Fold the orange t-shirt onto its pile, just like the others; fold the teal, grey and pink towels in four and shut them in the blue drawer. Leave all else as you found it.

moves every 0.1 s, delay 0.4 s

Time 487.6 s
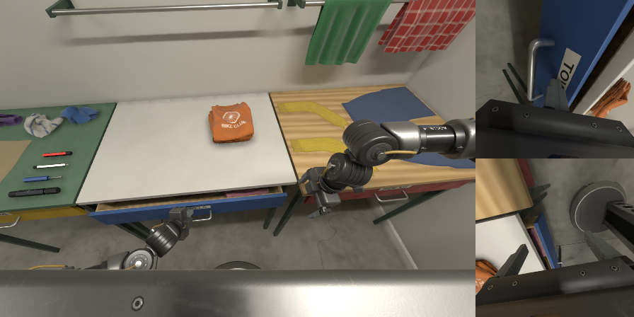C554 R558649315484598508510510401110e627565309 L451694322516571568493432573000e381629249 E500554

L498503516501500500500
L498503514
hold
hold
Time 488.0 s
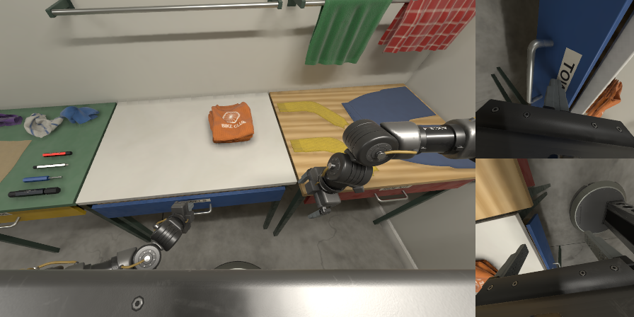C554 R558649315484598508510510401110e627565309 L450694329512567574493427568000e385631251 E500554

hold
L499503509
L498503511501500500500
L498504513
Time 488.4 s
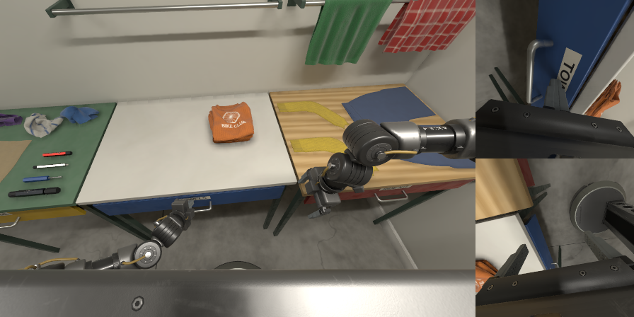C554 R558649315484598508510510401110e627565309 L450694332513566574493426567000e385631252 E500554

L498504513
L498504513501499501500
L498504512
L498504513501500500500
L498504512
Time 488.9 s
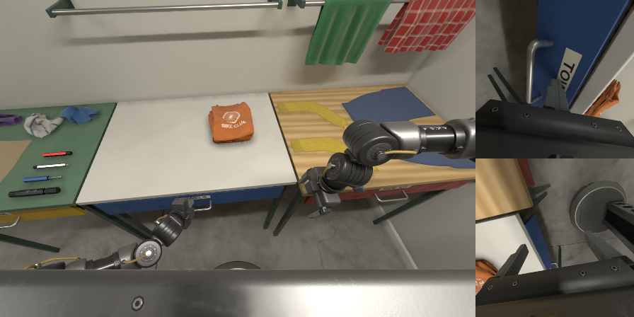C554 R558649315484598508510510401110e627565310 L450695333513565575493425566000e386631253 E500554

L498504510500500500500
hold
hold
L498504509
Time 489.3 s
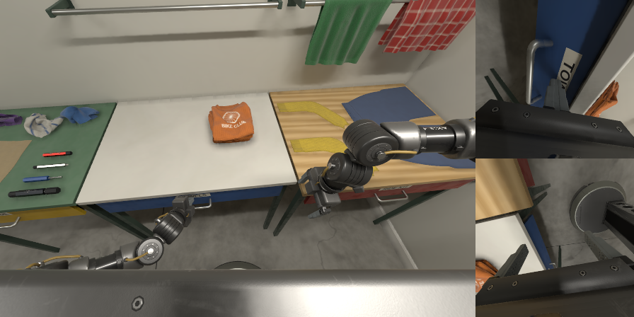C554 R558649315484598508510510401110e627565309 L450695336512564576493424565000e387631254 E500554

L498504510
L498504512
hold
L498504513
Le500498509
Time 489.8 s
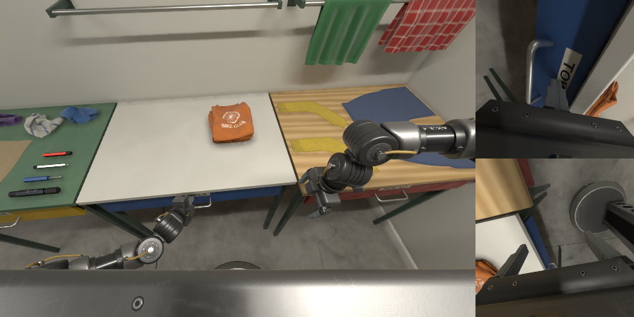C554 R558649316484598508510510401110e627565310 L450695336512564576493424565000e387631254 E500554

hold
hold
hold
L498501504499500500500
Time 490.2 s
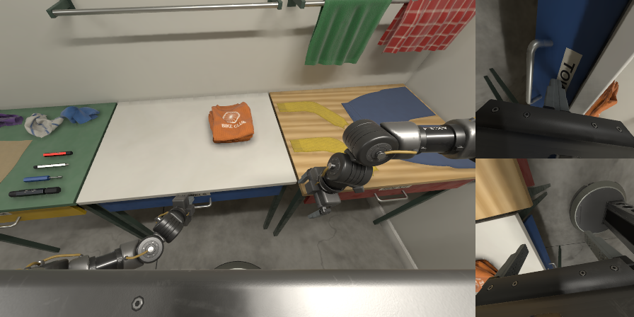C554 R558649316484598508510510401110e627565310 L450695337512564576493424565000e387631255 E500554

L499498495498500500500
L499494486498500500500
L500490477497500500515
L499485472494500499500
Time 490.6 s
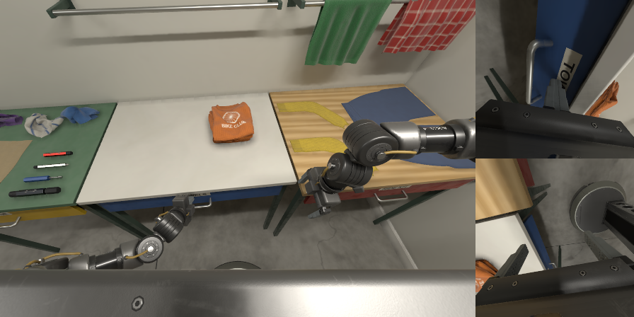C554 R558649316484598508510510401110e627565310 L450695337512564576493425565000e386631256 E500554

L497482471490500499529
L495479471487500499500
L493477472486500498518
L492473472486500498500e469473507
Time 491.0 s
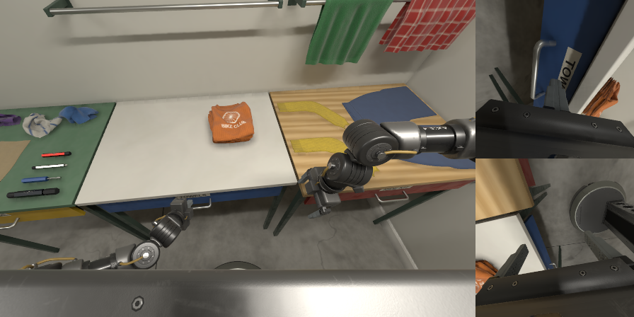C554 R558649315484598508510510401110e627565308 L450692329512567573493427568004e384630251 E500554

L492471475487501498523e466465521
L494474480489501499500e470463534
L495481486491500499500e479464544
R500500501 L495486489492500499500e491467551
